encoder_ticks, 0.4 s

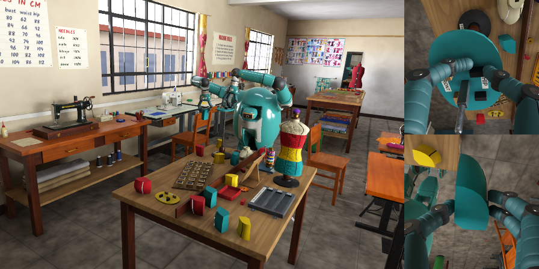R joints 95 100 -67 128 119 -101 131, 289 -330 1071, -19 -4 -98, 18 -98 1, 38, tips 0 -28 145, 12 27 146, -12 29 146. L joints 124 34 -72 90 110 -91 -18, 400 -69 1159, 12 -8 -99, 24 97 -5, 30, tips 0 23 143, 12 -7 140, -12 -42 148. Torso joints 473. Base. Camera 2203 740 1492, -84 -47 -27, -51 86 5
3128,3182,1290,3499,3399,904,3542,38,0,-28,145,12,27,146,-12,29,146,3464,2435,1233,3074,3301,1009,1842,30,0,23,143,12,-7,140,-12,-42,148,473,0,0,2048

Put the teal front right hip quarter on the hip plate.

3128,3181,1290,3499,3399,903,3542,23,0,-12,140,12,15,143,-12,14,143,3426,2433,1217,3118,3265,1045,1867,15,0,-5,130,12,-6,140,-12,0,136,473,0,0,2048
